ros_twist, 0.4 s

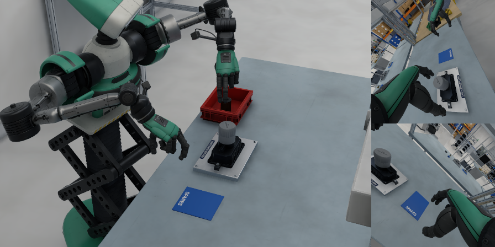R 518 -239 197, -1 0 -100, 92 40 -1, 70, tips 15 4 124, 24 90 126, 7 89 126, -10 40 66, -22 39 59. L 476 107 229, 1 1 -100, -59 80 0, 90, tips 15 5 125, 24 -99 125, 6 -99 125, -10 -40 66, -21 -39 60. Base. Camera 1356 -1235 1151, -51 66 -55, 80 60 -2

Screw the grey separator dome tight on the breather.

right_twist: {linear: {x: 0.000, y: 0.000, z: 0.000}, angular: {x: 0.00, y: 0.00, z: 0.00}}
right_gripper: {position: 0.070}
right_thumb: {thumb_x: 0.000, thumb_y: 0.000, thumb_z: 0.000}
right_index: {index_x: 0.000, index_y: 0.000, index_z: 0.000}
right_middle: {middle_x: 0.000, middle_y: 0.000, middle_z: 0.000}
right_ring: {ring_x: 0.000, ring_y: 0.000, ring_z: 0.000}
right_little: {little_x: 0.000, little_y: 0.000, little_z: 0.000}
left_twist: {linear: {x: -0.002, y: 0.001, z: 0.002}, angular: {x: 0.00, y: 0.00, z: 0.05}}
left_gripper: {position: 0.090}
left_thumb: {thumb_x: 0.000, thumb_y: 0.000, thumb_z: 0.000}
left_index: {index_x: 0.000, index_y: 0.000, index_z: 0.000}
left_middle: {middle_x: 0.000, middle_y: 0.000, middle_z: 0.000}
left_ring: {ring_x: 0.000, ring_y: 0.000, ring_z: 0.000}
left_little: {little_x: 0.000, little_y: 0.000, little_z: 0.000}
cmd_vel: {linear: {x: 0.000, y: 0.000}, angular: {z: 0.000}}
